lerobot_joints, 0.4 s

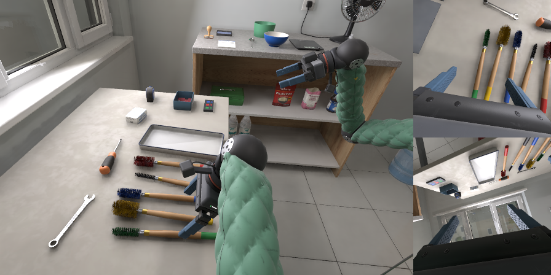R joints 8 54 29 144 -124 87 31, 569 -466 296, 89 5 -45, -3 100 5, 110. L joints 83 27 -83 111 -127 97 91, 773 -17 113, 52 10 -85, 19 -98 0, 110. Torso joints 493. Camera 680 308 577, 14 -79 -59, -98 -20 4
{"right_j1.pos": 8.2, "right_j2.pos": 54.1, "right_j3.pos": 28.9, "right_j4.pos": 144.0, "right_j5.pos": -124.4, "right_j6.pos": 87.5, "right_j7.pos": 31.1, "right_grip.pos": 100, "left_j1.pos": 82.8, "left_j2.pos": 27.0, "left_j3.pos": -82.8, "left_j4.pos": 111.3, "left_j5.pos": -127.3, "left_j6.pos": 97.3, "left_j7.pos": 90.7, "left_grip.pos": 100, "t1.pos": 493.0}

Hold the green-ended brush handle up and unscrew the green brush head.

{"right_j1.pos": 8.2, "right_j2.pos": 54.1, "right_j3.pos": 28.8, "right_j4.pos": 144.0, "right_j5.pos": -124.4, "right_j6.pos": 87.5, "right_j7.pos": 31.1, "right_grip.pos": 100, "left_j1.pos": 81.8, "left_j2.pos": 27.1, "left_j3.pos": -83.5, "left_j4.pos": 110.2, "left_j5.pos": -128.6, "left_j6.pos": 96.0, "left_j7.pos": 90.0, "left_grip.pos": 41, "t1.pos": 493.0}
